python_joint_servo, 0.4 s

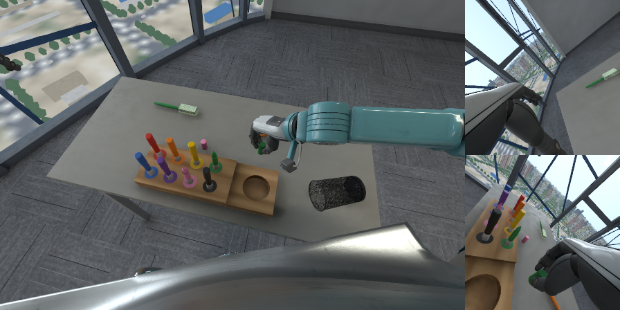R joints 59 56 -81 129 30 -57 51, 415 -145 139, 5 2 -100, 85 52 5, 13, tips 15 33 124, 22 59 125, 4 61 125. L joints 44 56 -12 97 60 -76 4, 559 410 308, 14 -3 -99, -98 17 -14, 96, tips 15 12 123, 21 -106 124, 4 -106 125. Torso joints 327. Base. Head -10 60. Camera 127 -12 616, 50 -9 -86, -18 -98 0
right.servo_j([1.033, 0.969, -1.408, 2.244, 0.530, -1.003, 0.884])
right.gripper.move(0.013)
right.move_thumb(0.015, 0.033, 0.124)
right.move_index(0.022, 0.059, 0.125)
right.move_middle(0.004, 0.061, 0.125)
left.servo_j([0.772, 0.970, -0.213, 1.694, 1.043, -1.326, 0.077])
left.gripper.move(0.096)
left.move_thumb(0.015, 0.012, 0.123)
left.move_index(0.021, -0.106, 0.124)
left.move_middle(0.004, -0.106, 0.125)
torso.move(0.327)
base.move(0.000, 0.000, 0.000)
head.move(-0.181, 1.040)

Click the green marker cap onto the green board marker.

right.servo_j([1.111, 0.650, -1.379, 2.196, 0.543, -1.275, 0.972])
right.gripper.move(0.000)
right.move_thumb(0.015, 0.035, 0.123)
right.move_index(0.021, 0.057, 0.125)
right.move_middle(0.004, 0.060, 0.125)
left.servo_j([0.771, 0.971, -0.212, 1.693, 1.045, -1.325, 0.076])
